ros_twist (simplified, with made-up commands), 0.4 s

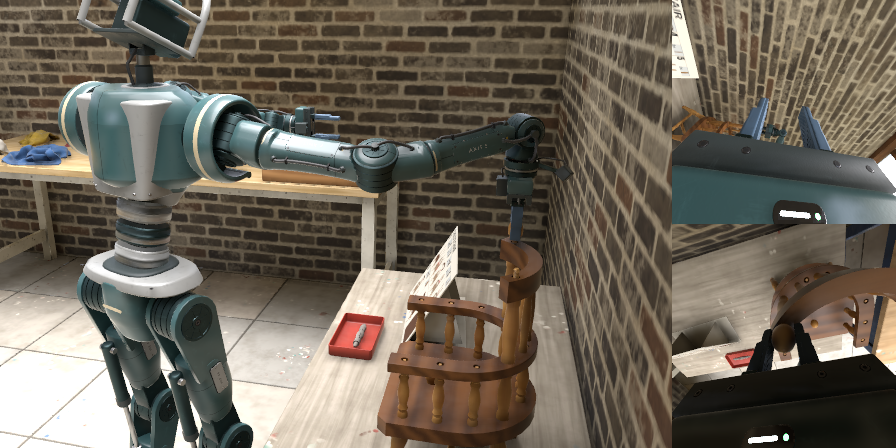R 327 -743 530, 0 0 -100, -94 -34 0, 29. L 659 -71 628, 29 -96 0, 0 0 100, 44. Base. Camera -907 -1137 965, 78 53 -32, 56 -83 0

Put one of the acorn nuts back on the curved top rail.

right_twist: {linear: {x: 0.003, y: 0.001, z: 0.000}, angular: {x: 0.01, y: -0.01, z: -2.21}}
right_gripper: {position: 0.000}
left_twist: {linear: {x: 0.000, y: 0.000, z: 0.000}, angular: {x: 0.00, y: 0.00, z: 0.00}}
left_gripper: {position: 0.044}
cmd_vel: {linear: {x: 0.000, y: 0.000}, angular: {z: 0.000}}
